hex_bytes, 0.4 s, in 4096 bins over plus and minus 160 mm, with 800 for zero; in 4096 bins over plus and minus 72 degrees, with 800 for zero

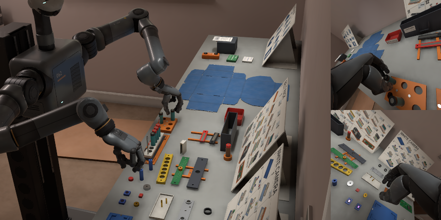R -133 778 1101, 1 100 0, 96 -1 -26, 24, tips 17 27 123, 25 67 125, 6 67 124, -13 40 67. L 7 887 1657, 1 100 0, -87 1 -48, 27, tips 17 -25 124, 25 -68 125, 6 -69 124, -13 -40 67. Base. Camera 1789, -1 47 88, 100 3 0

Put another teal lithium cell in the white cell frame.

800800800800800800BE58008008008008008008008008008008008008027FE80F7FE7FE80DC937FF7C68007FB84180080082E800800800800800800800
